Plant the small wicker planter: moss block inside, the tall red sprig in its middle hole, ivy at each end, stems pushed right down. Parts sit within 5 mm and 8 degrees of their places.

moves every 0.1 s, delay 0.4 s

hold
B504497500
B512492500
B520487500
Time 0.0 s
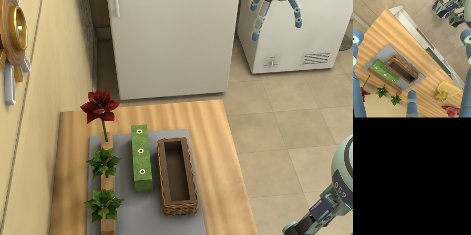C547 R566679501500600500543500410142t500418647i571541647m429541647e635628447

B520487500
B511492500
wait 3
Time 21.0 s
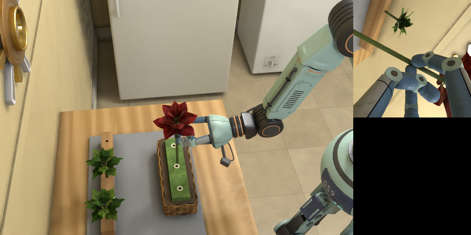C547 R502734435403521489479402497015t500528599i509503640m491503640e598640439

R500508500
R500506500
hold
hold
hold
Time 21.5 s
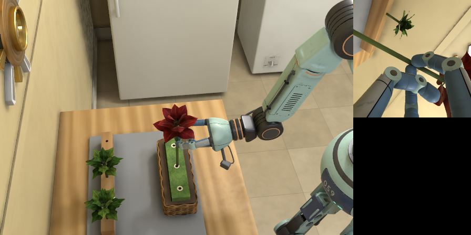C547 R502736435403521489479402497015t500528599i509503640m491503640e596642438

R500504503498502500500
R500509505496504500500
R500514504495505500500
R500516503496504500500
R500516502497502500500
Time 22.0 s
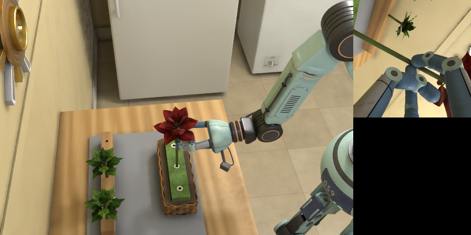C547 R502738435403521490479402498015t500528599i509503640m491503640e594643438

R500515501
R500509501
hold
R500500500500500499500
hold
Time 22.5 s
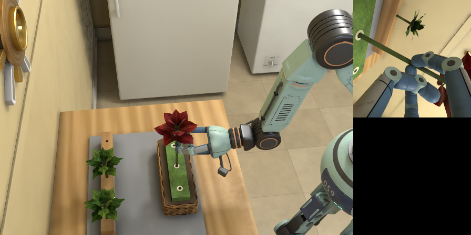C547 R502746437402520494479402506015t500528599i509503640m491503640e587649438

hold
Rt500499499i504502500m496502500
hold
hold
Ri503503499m497503499
Ri505505502m495505502
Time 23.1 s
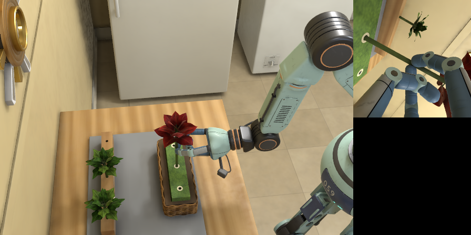C547 R502747437402521494479403506015t500528599i509503640m491503640e587649438

Rt500501501i507506504m493506504
Rt500501502i507505504
Rt500501501i506504503m495503503
Rt500499498i504503502m497502502
Rt500499499i503502502m497502502
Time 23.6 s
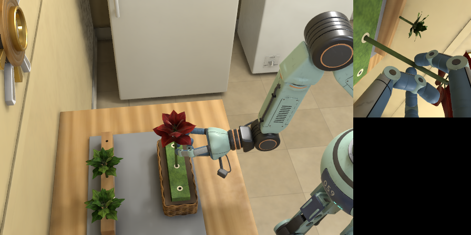C547 R502747437402521494478403506024t500527598i514507641m485508641e587649438

Rt500499499
Rt500500499i501501501m498501501
R502501500t500500499i501501501m499501501
R509503499500501501500t500501500
R516505497500502501500
R516507488500503500500t500500502
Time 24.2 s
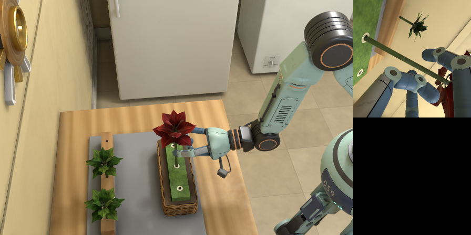C547 R502747437402521494478403506036t500527598i522513646m478513646e587649438

R512508479501503500500t500500502
R499509470501502501500t500500502
R485510466501502501500t500501502
R474511463501502500500t500501503
R468510463501502499500
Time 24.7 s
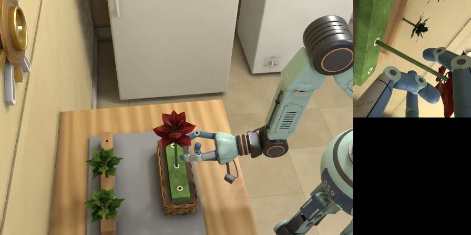C547 R509750432402521498479402506038t500527599i523513646m477513646e586651433

R466510464501502498500
R464512465502502498500
R463515469502501498500
R462519472501501498500
R463520476501501499500
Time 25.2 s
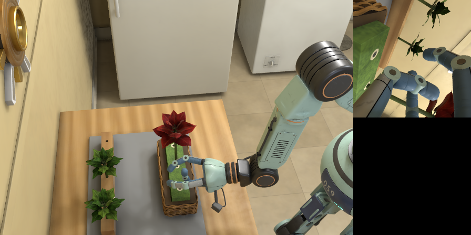C547 R495755413402521502479402505039t500528603i523513646m477513646e581659419

R466519480502500499500
R473515486
R482509493
R491503498
hold
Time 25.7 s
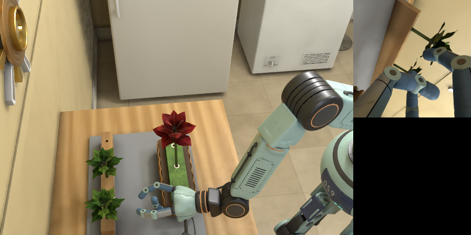C547 R476765398403523505477403502039t500529603i523513646m477513646e574673411

hold
hold
R491503498
R482505497500500499500
R475506499500499499500
R472504501500498499500
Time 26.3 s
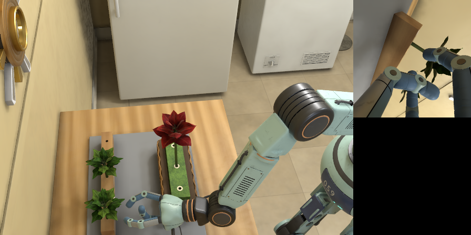C547 R471768396403523505477403502039t500529603i523513646m477513646e572677410

R475502503500498499500
R480500504500498499500
R488501503
R495500502500499500500
R498500500
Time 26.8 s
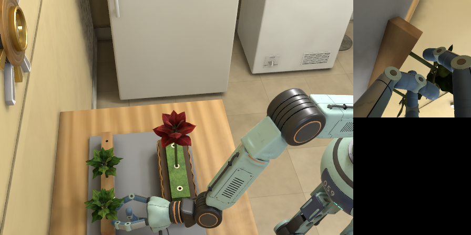C547 R459770395403525503475403501039t500528603i523513646m477513646e568684412

hold
hold
hold
Ri497498501m504498501
Ri494496499m506496499
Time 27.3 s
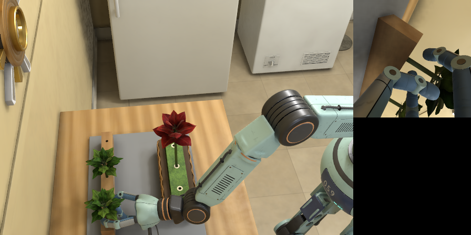C547 R455770396403525501475403501039t500529603i523513646m477513646e567686413

Ri492495497m508495497
Ri492495497m508495497
Ri492496496m508496496
Ri492496496m508496496
Ri492496496m508496496
Ri493496496m507496496
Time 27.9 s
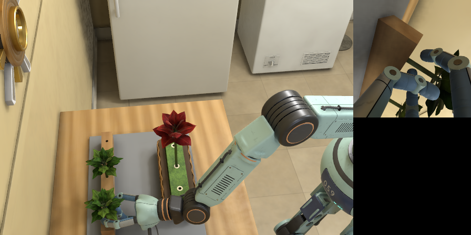C547 R455770396403525501475403501029t500529603i517510645m483509645e567686413

Rt500500498i493496495m507496495
R501500500t500499499
Rt500497501m507497496
Rt500496503i494498497
R501498500
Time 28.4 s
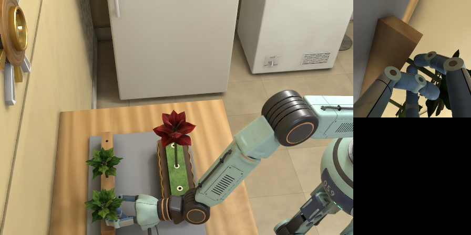C547 R455770396403525501475403501018t500528603i510505642m490505642e567686413

R500491500t500500498
R500481500
R501474500
R501470500
R506470501
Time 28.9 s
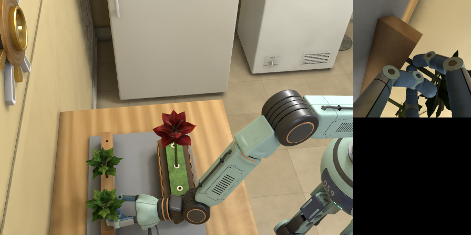C547 R455769396403525501475403501014t500524605i509504641m491504641e567684413

R514473502
R529481504499501500500
R541489505498502500500
R546495507498502501500
R547500508498501502500
